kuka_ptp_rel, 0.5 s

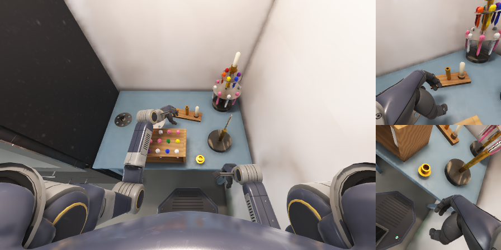R joints -4 -34 1 116 0 -69 4, 213 -190 63, -42 1 -91, 91 0 -42, 41, tips 15 19 124, 24 75 126, 7 74 125, -10 40 66, -22 39 60. L joints -8 13 2 81 18 -54 10, 541 73 125, 1 -42 -91, -100 -2 0, 42, tips 15 -18 125, 24 -75 126, 6 -75 125, -10 -40 66, -21 -39 60. Torso joints 701. Base. Head 0 59. Camera 100 0 786, 52 0 -86, 0 -100 0

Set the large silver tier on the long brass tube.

R: PTP_REL {A1 0.00, A2 -0.07, A3 -0.01, A4 0.04, A5 -0.01, A6 0.05, A7 0.01}
R: GRIP(40.7)
L: PTP_REL {A1 15.96, A2 11.34, A3 6.34, A4 -23.06, A5 14.58, A6 0.59, A7 -29.98}
L: GRIP(41.9)
